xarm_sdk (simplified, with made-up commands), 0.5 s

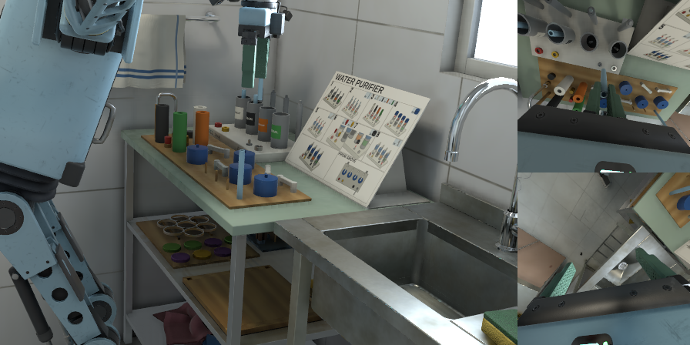R 334 -371 353, 0 0 -100, 42 91 0, 110. L 542 370 278, 0 -2 -100, 21 -98 2, 12. Base. Camera 25 -1581 543, 25 93 -28, 97 -24 6
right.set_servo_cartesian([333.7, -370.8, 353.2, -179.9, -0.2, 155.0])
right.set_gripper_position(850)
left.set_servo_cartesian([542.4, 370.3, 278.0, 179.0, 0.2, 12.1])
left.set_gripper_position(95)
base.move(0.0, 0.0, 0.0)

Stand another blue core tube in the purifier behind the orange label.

right.set_servo_cartesian([333.7, -370.8, 352.8, -179.9, -0.3, 155.0])
left.set_servo_cartesian([585.4, 437.0, 259.6, 179.4, -0.1, 12.1])
left.set_gripper_position(1)
